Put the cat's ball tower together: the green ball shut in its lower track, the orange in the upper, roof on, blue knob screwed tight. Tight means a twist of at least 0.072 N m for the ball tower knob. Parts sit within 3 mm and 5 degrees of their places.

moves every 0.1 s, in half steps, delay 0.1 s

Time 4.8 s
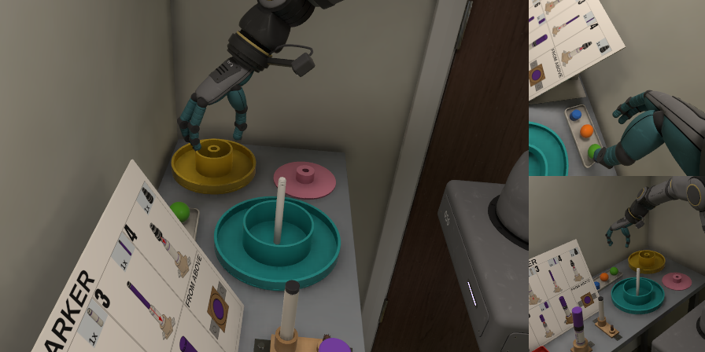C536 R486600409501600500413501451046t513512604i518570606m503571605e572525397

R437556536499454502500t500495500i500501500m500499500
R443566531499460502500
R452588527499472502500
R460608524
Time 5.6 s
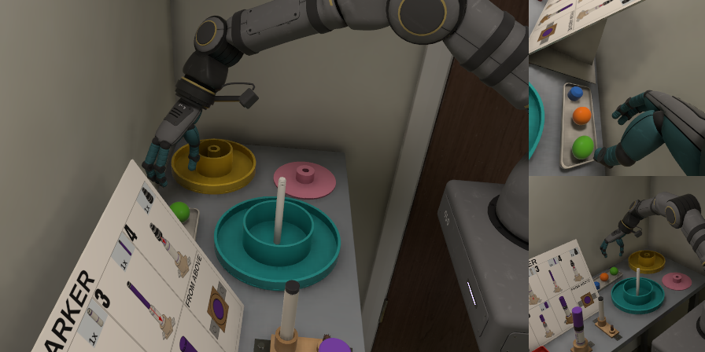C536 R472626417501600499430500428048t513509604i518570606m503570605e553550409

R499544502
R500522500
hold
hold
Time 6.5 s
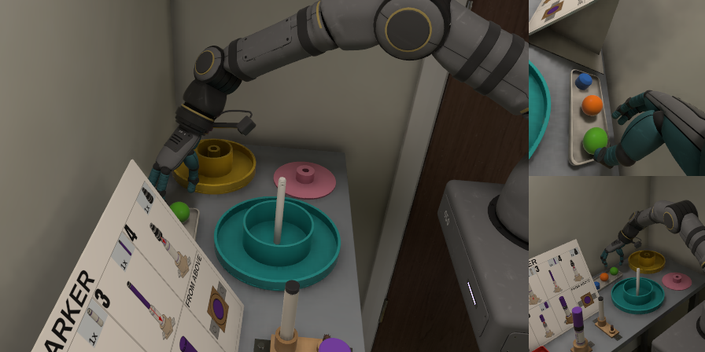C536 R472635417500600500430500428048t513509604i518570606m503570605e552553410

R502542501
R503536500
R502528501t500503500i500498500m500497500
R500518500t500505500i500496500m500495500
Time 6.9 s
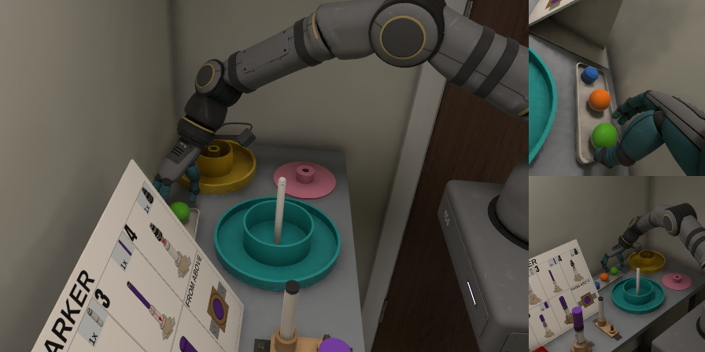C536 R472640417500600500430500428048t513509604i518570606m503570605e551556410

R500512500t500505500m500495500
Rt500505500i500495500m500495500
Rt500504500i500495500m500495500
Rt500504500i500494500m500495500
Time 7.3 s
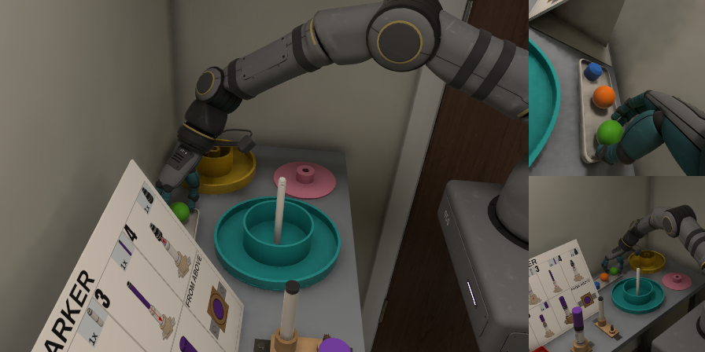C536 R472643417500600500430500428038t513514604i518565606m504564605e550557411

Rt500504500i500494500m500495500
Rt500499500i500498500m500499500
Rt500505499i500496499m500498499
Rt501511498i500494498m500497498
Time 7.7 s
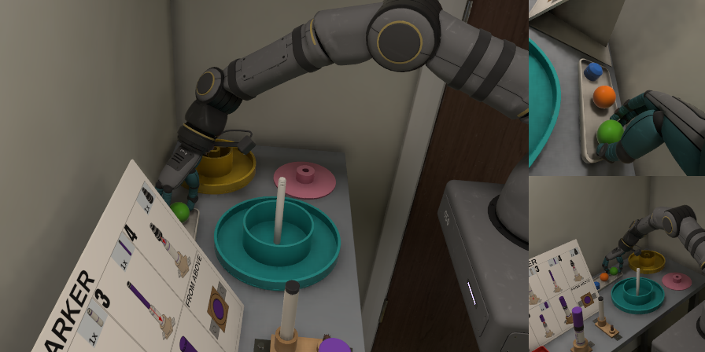C536 R472643417500600500430500428035t513514605i518561606m503561606e550557411

Rt501516497i500492498m500496498
R500496500m500496499
R502480501i499491498m500495499
R506460502
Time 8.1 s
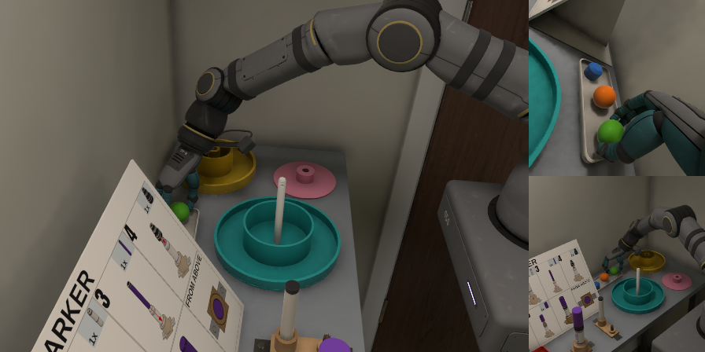C536 R472643417500600500430500428032t513516604i518561605m503561605e551557411

R535446505
R567442506
R599448509e556400495
R615456512
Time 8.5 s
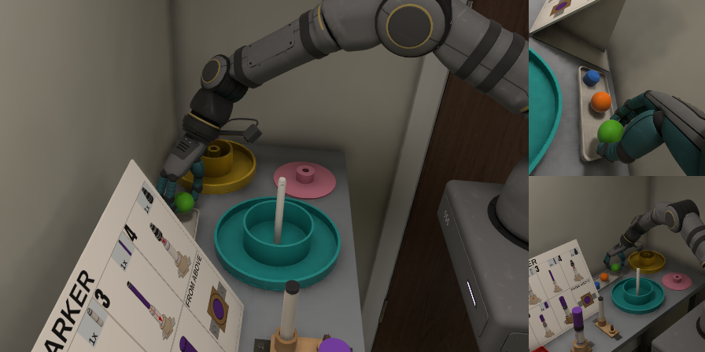C536 R476637418500600500430500428032t513516604i517561605m503561605e553550410

R615466512
R605474511
R583486506
R561494504
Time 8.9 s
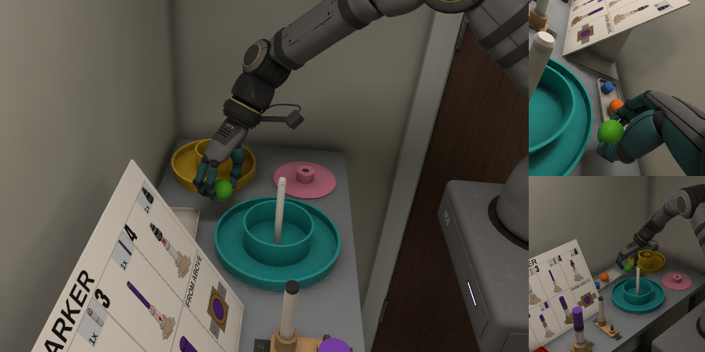C536 R494630419499600500430500428032t513516604i517561605m503561605e565534410

R537500502
hold
hold
hold
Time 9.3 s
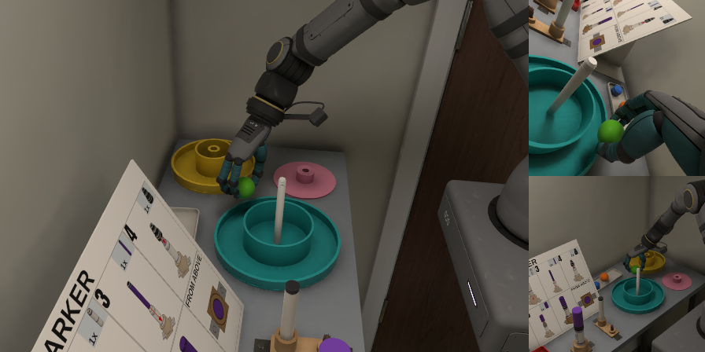C536 R500630419500600500430500428032t513516604i517561605m503561605e567532410

hold
R500500500
R500502500
R500516500
R500534500
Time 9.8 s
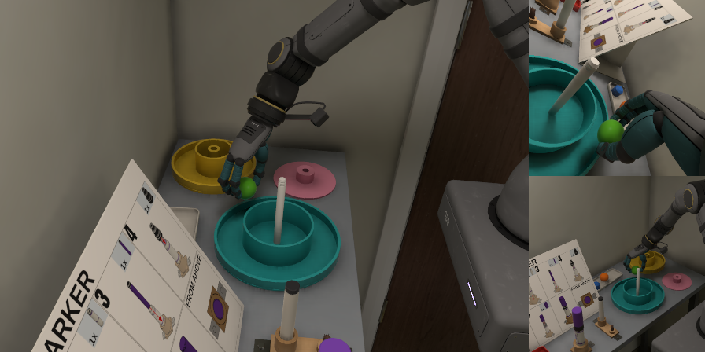C536 R500631419500600500430500428032t513516604i517561605m503561605e567532410

R500550500
R500558500
R500554500
R500544500
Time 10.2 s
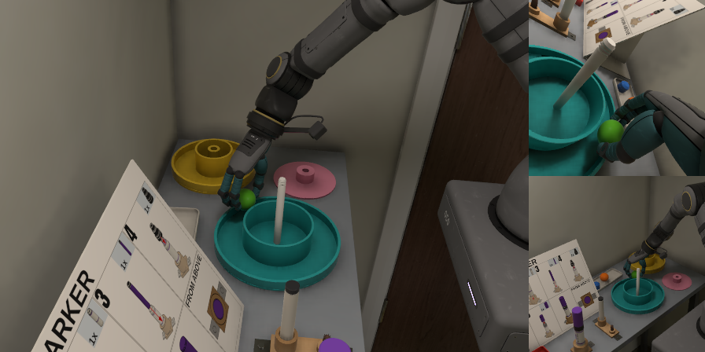C536 R500638419500600500430500428032t513516604i517561605m503561605e564536412

R500530500
R500518500t500511498i500493499m500497499
R500510500t500504500i500498500m500499500
R500506500t500499500i500501500m500501500
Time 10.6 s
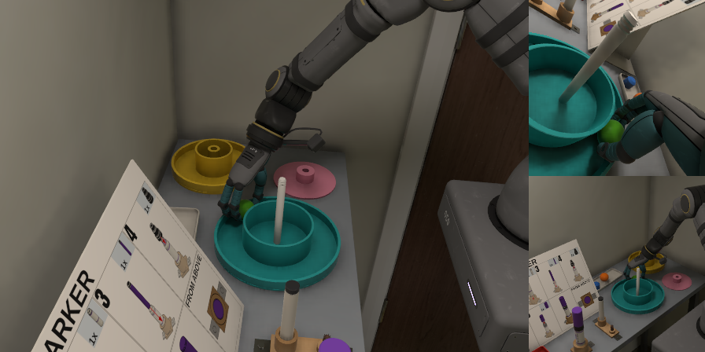C536 R501642419500600500430500428033t513516604i518561605m503561605e563539414

Rt500499500i500501500m500501500
Rt500498500i500502500m500502500
Rt500498500i500502500m500503500
Rt500494500i500506500m500506500
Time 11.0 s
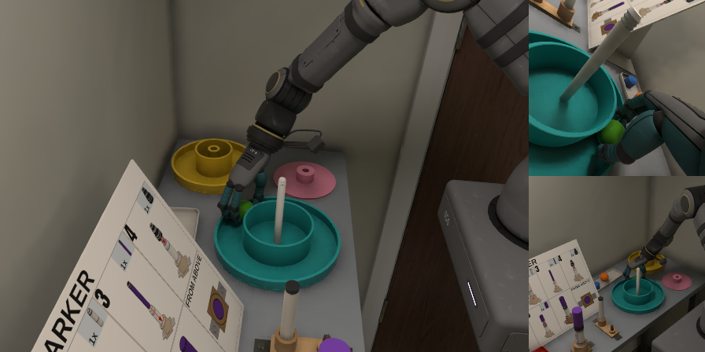C536 R501643419500600500430500428037t513514604i518563605m503563605e563539414

R499500502t500495500i500506500m500506500
Ri500505500
Rt500499500
R500496500
R500478500
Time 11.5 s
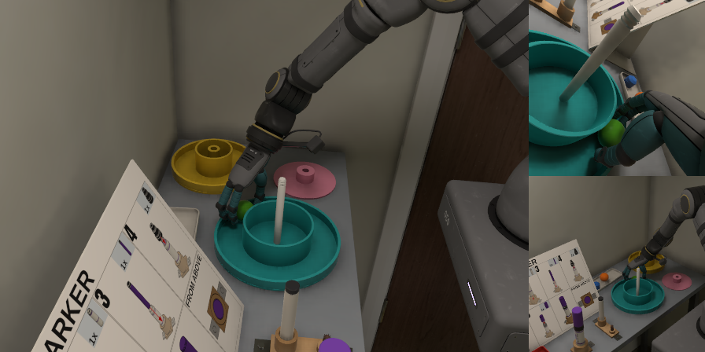C536 R500643419500600500430500428047t512509604i518569605m503569605e563539414

R499458502500502500500t500498500i500503500m501502500
R493450515500512500500t500492500i500508500m501508500
R486452535500524500500t500487500i500513500m500513500
R473460564500536500500t500484499i500516499m500517500
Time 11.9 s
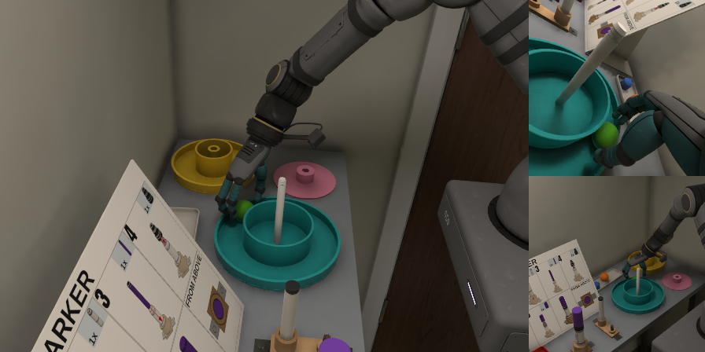C536 R500638420500600500429500429052t512507605i518572606m504571605e564536413

R462466590500542500500t500487499m500513500
R455474602500548500500i500507499
R454480610500550500500
R451484613500550500500e479532516
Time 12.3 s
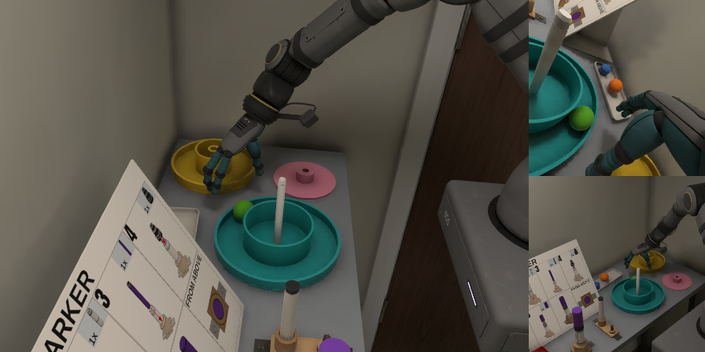C536 R495632433500600500415500447081t512490604i518588604m504588605e565537414

R450486617500548500500e476540517
R450490611502548501500
R456496601502548501500
R466504579502542501500
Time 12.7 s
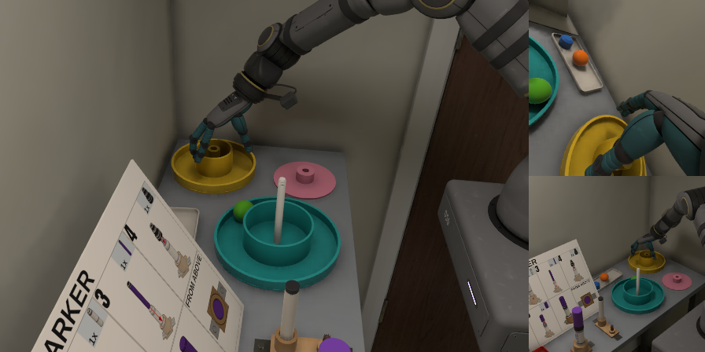C536 R488631448501600500405501468081t512490603i518589604m504589605e562542416

R477510553502536501500
R486512530
hold
hold
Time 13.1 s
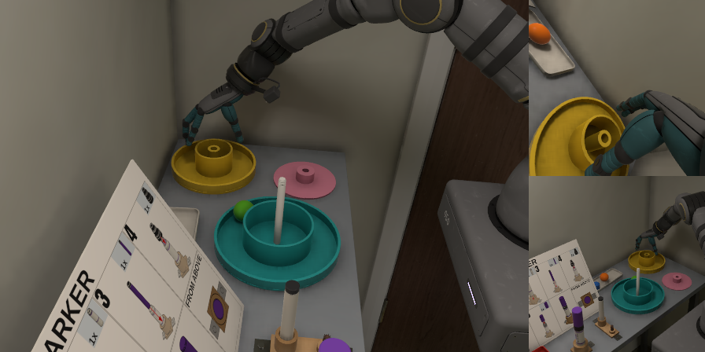C536 R484632459500600500401500487081t512490603i518589604m504589605e559547418

hold
hold
hold
R500512500
R502526501
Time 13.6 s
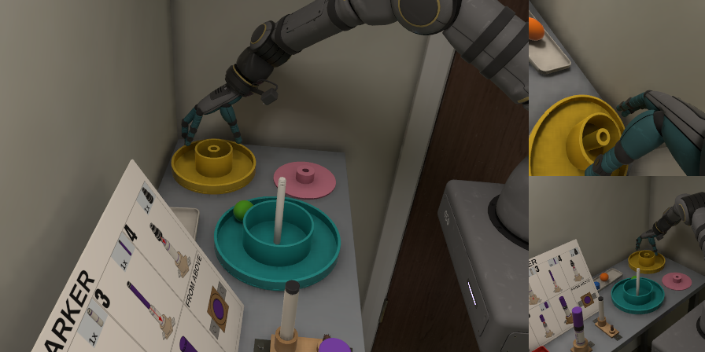C536 R484632459500600500401500489081t512490603i518589604m504589605e559547418

R502536501
R502538501
R500534500
R500526500t500506501i500497501m500498500
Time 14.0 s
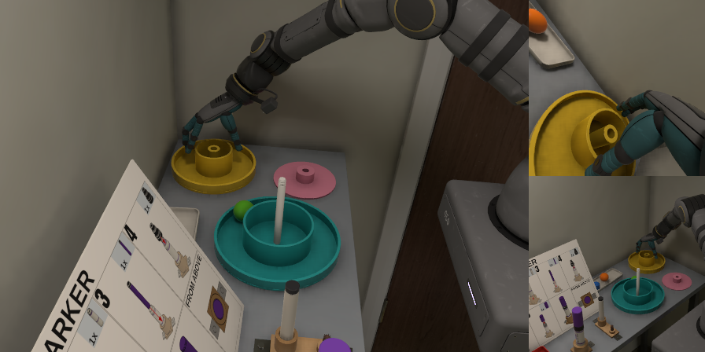C536 R484638459500600500401500489081t512490603i518589604m504589605e558550420

R500520500t500509501i500495501m500495500
hold
R500506500t500506500i500495500m500495500
Rt500499500i500501500m500495500
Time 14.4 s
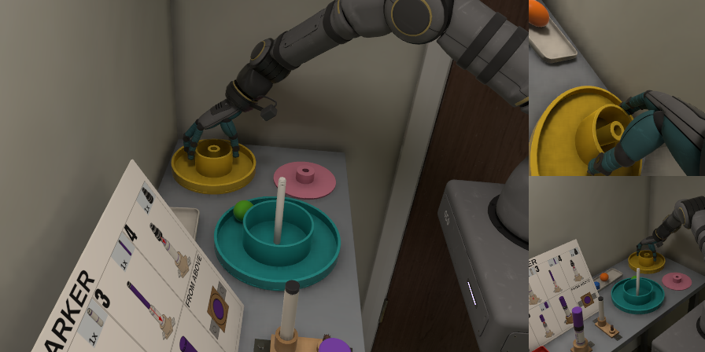C536 R484640459500600500401500489074t513497604i518583605m504584605e558551420

Rm500495500
Rm500495500
Rt500503501i500498501m500501500
Rt500513501i500492501m500499500
Rt501521501i499487502m500496500
Rt501526500i499484502m500492500
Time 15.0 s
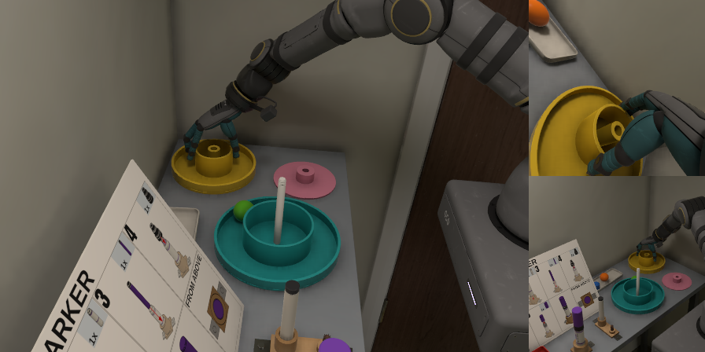C536 R484640459500600500401500489072t513498605i518583606m504581605e558551420

R500496500t501523500m500491500
R500480500t501523500m500490500
R502458494
R513430475
R528414450
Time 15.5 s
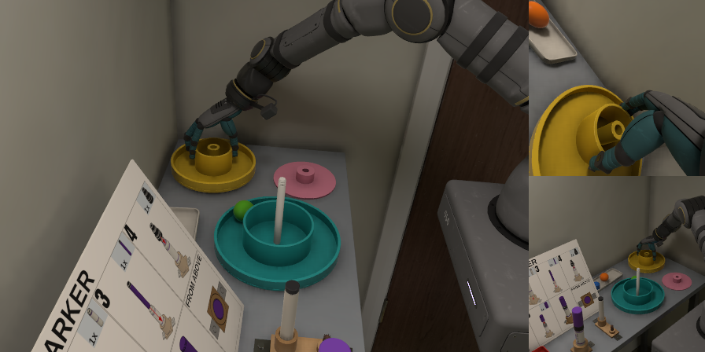C536 R484637459500600500401500489068t513500605i518582606m503580605e559548419

R543406429
R551406415
R556408406
R559410403
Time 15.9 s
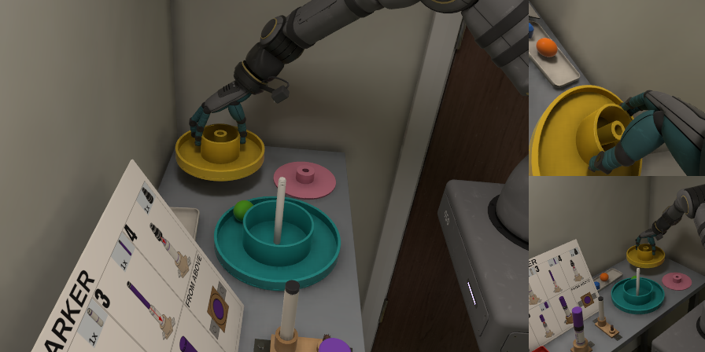C536 R490624449500600501401500490068t513500605i518581606m503580605e567533410

R560410402
R560410402498500499500
R559410401
R557412402t500523499
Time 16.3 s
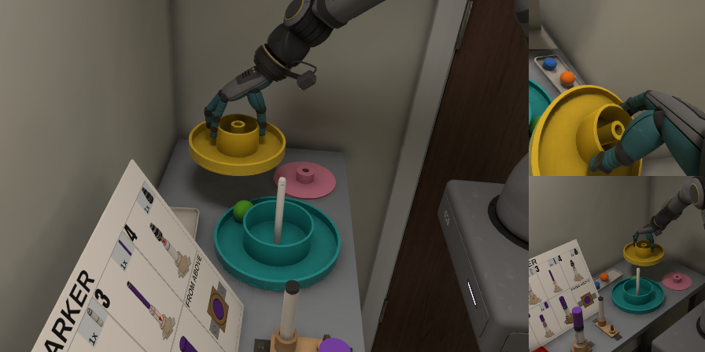C536 R498610434500600501401500490068t513500605i518581606m503580605e581521400

R557412402
R559416403
R561434397
R561460400
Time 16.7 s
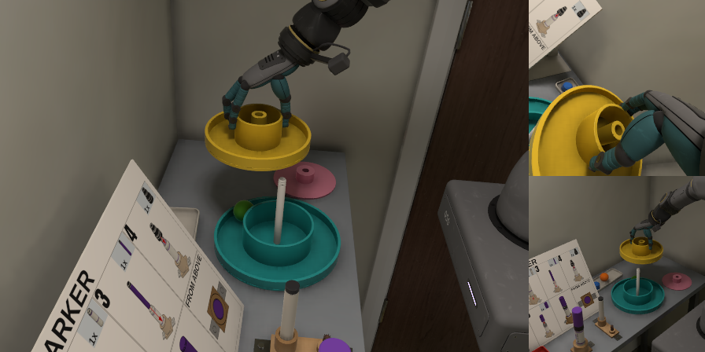C536 R506599421500600501401500490068t513500604i518581606m503580605e593515394

R548506420
R530544447
R514560473
R506556489
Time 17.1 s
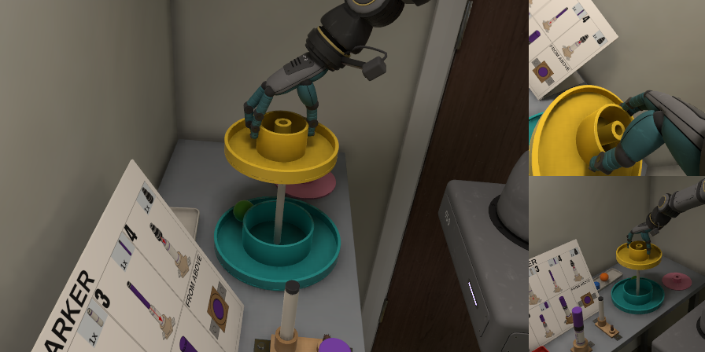C536 R514596407500600500401500490068t513500604i518581606m503580605e605513392

R503536497
hold
hold
hold
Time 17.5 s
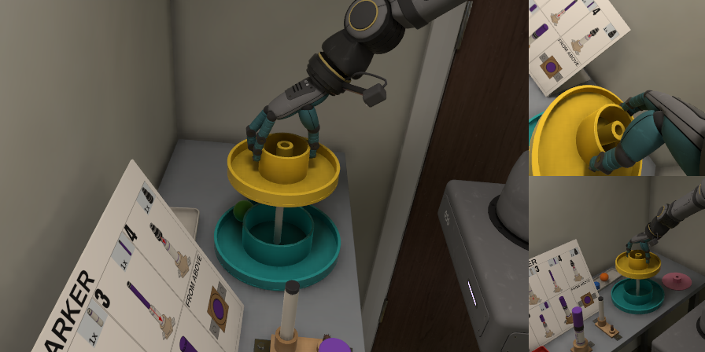C536 R514604406500600500401500490068t513500604i518581606m503580605e602514392

hold
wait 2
Rt499523500m501491500
R499500502
hold
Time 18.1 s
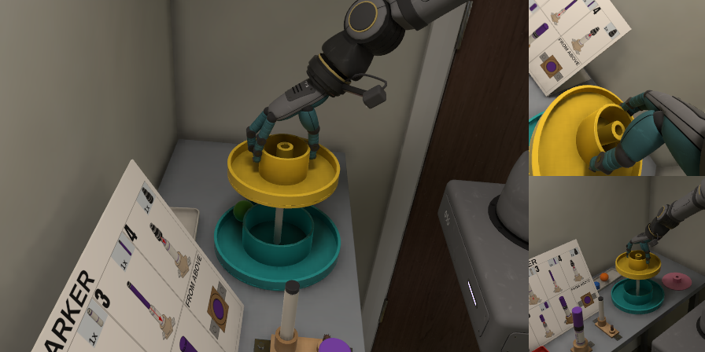C536 R515604406500600500401500490068t512500604i518581606m503580606e602514392

hold
R499498502
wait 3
R500504500t502523499
R500508500503500500500
R500512500
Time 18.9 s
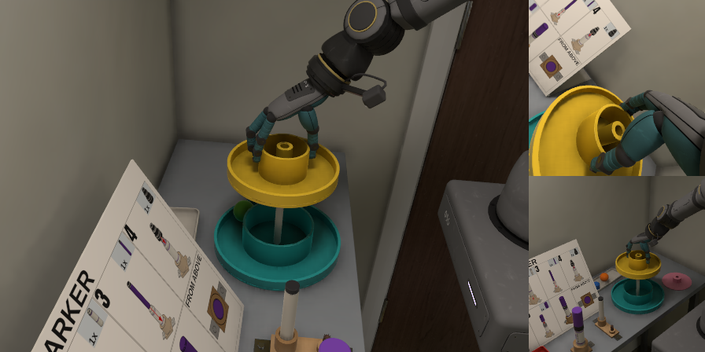C536 R514604406500600500401500490068t511500604i518581606m503580606e602514392

R500514500
R500518500
R500522500
R500538500
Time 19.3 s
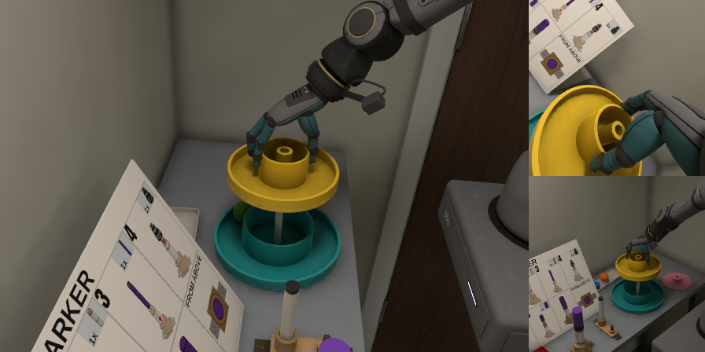C536 R515607406500600501401500490068t512500604i518581606m503580606e600514392

R497556500
R499578502
R499590502
R502586501
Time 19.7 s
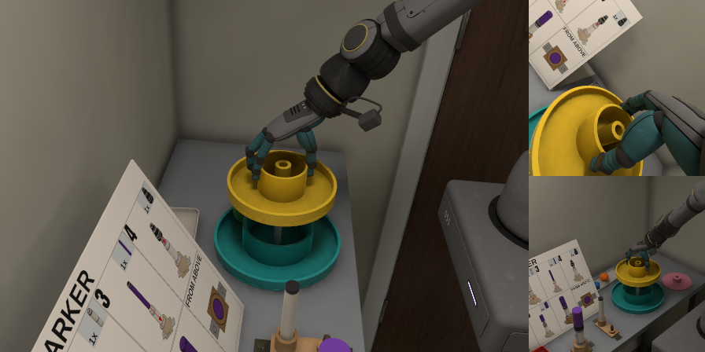C536 R514615406500600501401500489068t512499604i518581606m503580606e593515393

R500574503
R500552503
R499534502
hold
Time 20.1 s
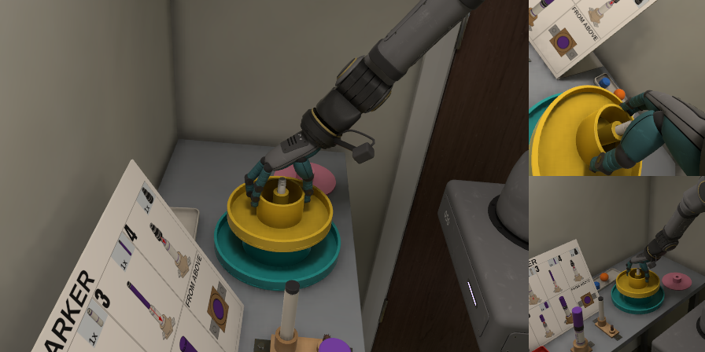C536 R514626406500600501401501490068t512500604i518581606m503580606e585518394

R500506500t502524500
hold
hold
hold
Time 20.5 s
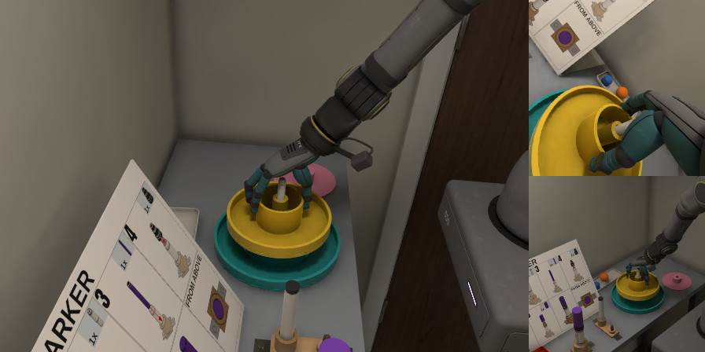C536 R514628406500600502401500490068t512500604i518581606m503580606e584518394

R500500500t501518501i499491501m500494500
Rt500506501i500497501m500498500
Rt500499500i500501500m500501500
Rt500499500i500501500m500501500
Rt500499500i500501500m500502500
Rt500499500i500501500m500503500
Rt500495500i500503499m500506500
Rt501494499i500504499
Rt501494499i500504499
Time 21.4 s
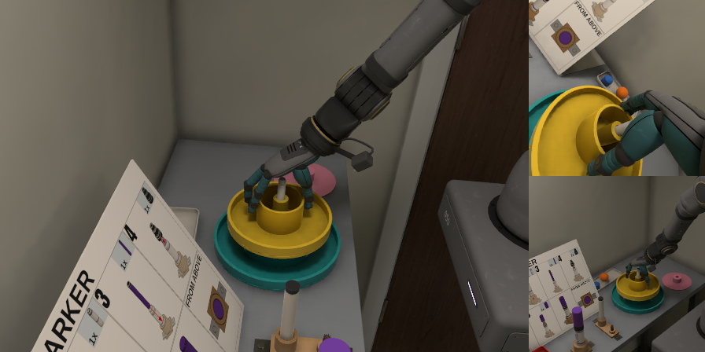C536 R515628406500600502401500490081t512493604i518587605m503586606e584518394

Rt500498500
R499496502m500502500
R499480502
R497456500i500499500
R496422499
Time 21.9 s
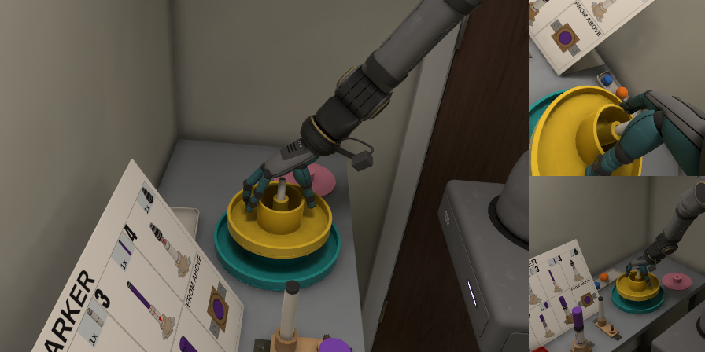C536 R515627406500600501401500490081t513490603i518589604m503588606e584518394

R492396501
R482388500
R469398500500500500500t500506501i500494501m500498500
R452432499501488498500t500512501i500488501m500493499
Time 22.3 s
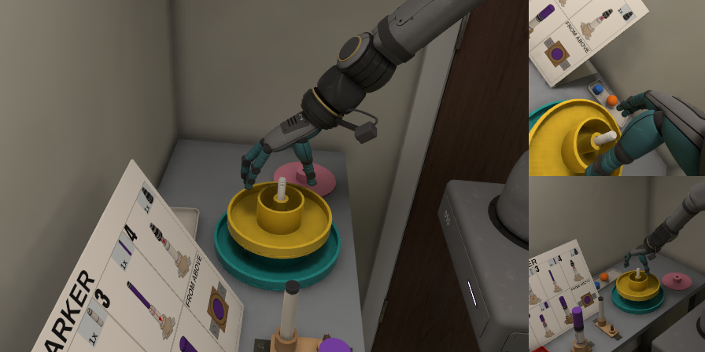C536 R513614405500600501401500489081t512490604i518588604m503588606e594515392

R434470498501476498500t500514501i500485501m500489500
R417514497500464500500t500512500i500487500m500489500
R404548494498460499500t500509500i500495500m500488500e382542511
R394570490497458500500t500504500i500496500m500495500e368558516
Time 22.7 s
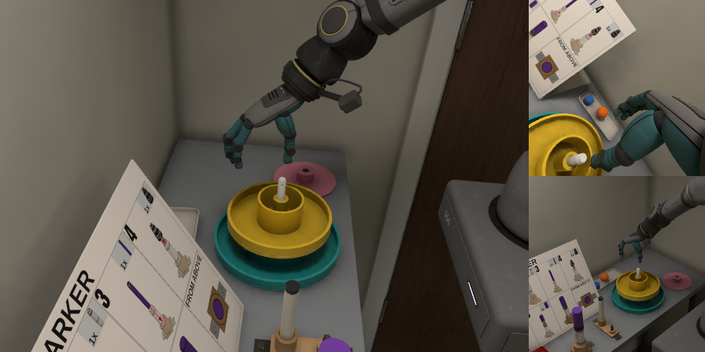C536 R503607405500600502403501477057t513505605i518572605m503577606e587517393

R388580491497460500500t500503500m500495500
R388586491499464502500t500503500m501500500
R390588492499468502500t500508500i500496500m500498500
R401584491499470502500t500501500i500499500m500499500
